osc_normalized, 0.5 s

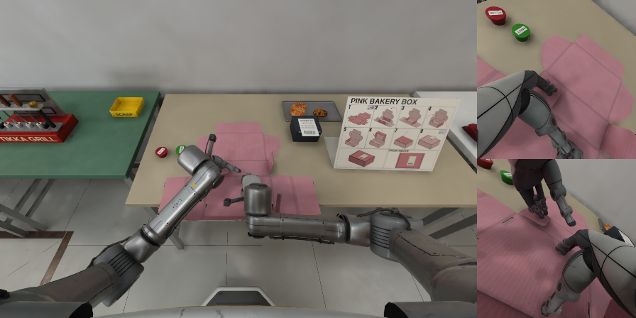R 505 -29 17, 3 4 -100, 100 0 3, 104, tips 9 -11 132, 26 113 135, 7 112 135, -11 44 71. L 610 37 64, 17 -76 -62, -56 -59 58, 104, tips 9 11 133, 25 -112 135, 8 -111 135, -11 -44 72. Base. Head 0 52. Camera 125 0 731, 62 0 -79, 0 -100 0

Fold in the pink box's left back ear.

[0.000, 0.000, 0.000, 0.000, 0.000, 0.000, -0.99, -0.002, 0.010, 0.008, 0.000, 0.000, 0.000, 0.003, 0.007, 0.002, 0.000, 0.000, 0.000, -0.063, 0.291, 0.412, 0.000, 0.000, 0.000, -1.00, 0.000, 0.000, 0.000, 0.000, 0.000, 0.000, -0.009, -0.002, -0.002, 0.000, 0.000, 0.000, 0.000, 0.000, 0.000, 0.000, 0.000]
